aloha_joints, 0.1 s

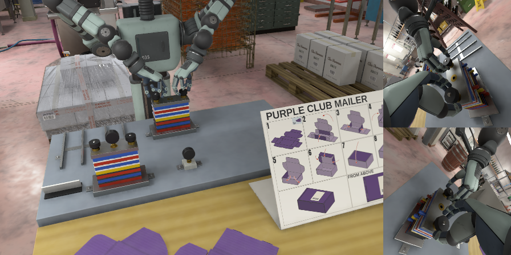R joints 145 28 36 121 10 -18 -65, 420 -52 168, 0 0 -100, 31 95 0, 38, tips 13 14 104, 20 65 105, 5 65 106, -9 34 56. L joints 146 29 37 123 13 -14 -59, 420 55 167, -1 0 -100, -41 91 0, 38, tips 13 -14 104, 20 -64 105, 5 -65 105, -8 -34 55. Torso joints 667. Base. Camera 1526 -210 648, -84 22 -49, 28 96 -4
[2.543, 0.506, 0.653, 2.153, 0.225, -0.248, -1.033, 0.48, 0.013, -0.014, 0.104, 0.020, -0.064, 0.105, 0.005, -0.065, 0.105, -0.008, -0.034, 0.055, 2.536, 0.497, 0.633, 2.120, 0.173, -0.319, -1.130, 0.48, 0.013, 0.014, 0.104, 0.020, 0.065, 0.105, 0.005, 0.065, 0.106, -0.009, 0.034, 0.056, 0.667, 0.000, 0.000, 0.000]

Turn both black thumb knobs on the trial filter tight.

[2.610, 0.417, 0.710, 2.268, 0.400, 0.017, -0.524, 0.48, 0.013, -0.014, 0.105, 0.020, -0.065, 0.105, 0.005, -0.065, 0.105, -0.008, -0.034, 0.055, 2.463, 0.459, 0.614, 1.962, 0.077, -0.626, -1.455, 0.48, 0.012, 0.014, 0.104, 0.020, 0.064, 0.105, 0.005, 0.066, 0.106, -0.009, 0.034, 0.056, 0.667, 0.000, 0.000, 0.000]
